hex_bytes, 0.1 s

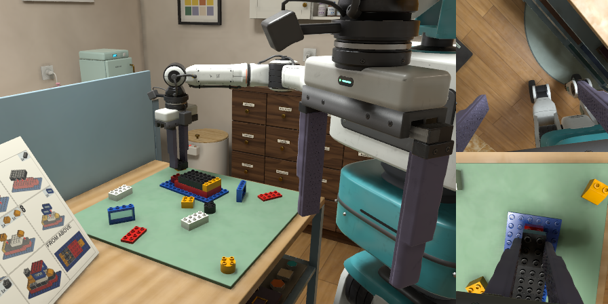R -147 430 1152, 0 100 0, 62 0 78, 30. L 121 209 359, 0 100 0, -42 0 91, 128. Base. Camera 1354, 0 33 94, 100 0 0

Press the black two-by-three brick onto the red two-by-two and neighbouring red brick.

800800800800800800FFF800800800800800800000800800800
